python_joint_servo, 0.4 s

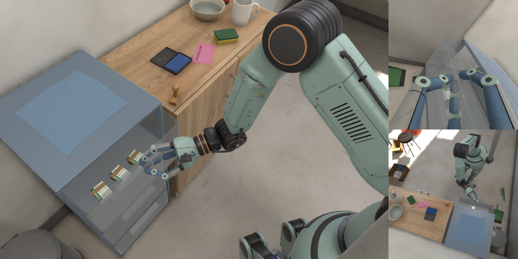R joints -28 48 119 115 69 -96, 307 442 848, -3 97 -25, 99 7 15, 10, tips 0 -8 143, 19 11 146, -6 7 146. Torso joints 231. Camera -52 449 1524, 54 -21 -82, -30 -95 4
arm.servo_j([-0.492, 0.831, 2.072, 2.011, 1.208, -1.682])
arm.gripper.move(0.010)
arm.move_thumb(0.000, -0.008, 0.143)
arm.move_index(0.019, 0.011, 0.146)
arm.move_middle(-0.006, 0.007, 0.146)
torso.move(0.231)

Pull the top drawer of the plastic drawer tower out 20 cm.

arm.servo_j([-0.466, 0.796, 2.305, 2.044, 1.287, -1.866])
arm.gripper.move(0.000)
arm.move_thumb(0.000, 0.000, 0.139)
arm.move_index(-0.002, 0.001, 0.135)
arm.move_middle(0.011, -0.007, 0.133)
